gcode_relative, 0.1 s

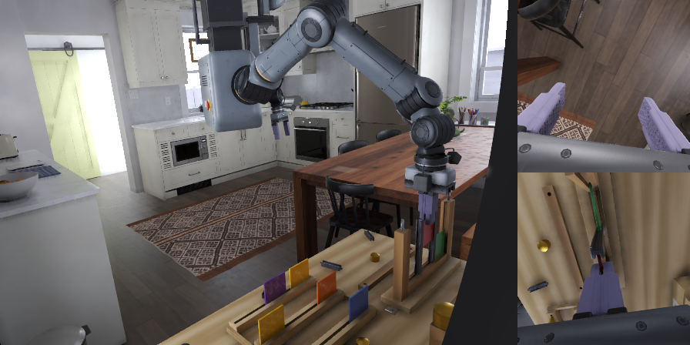R 297 -713 172, -1 0 -100, 40 -91 0, 3. L 347 388 219, 10 -9 -99, -79 -61 -2, 94. Base. Camera -281 -1336 520, 26 93 -26, 95 -29 -8

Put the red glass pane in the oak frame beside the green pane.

T1 G91 G1 X0.1 Y0.1 Z-14.3 A0.0 B0.0 C0.0 S0.0
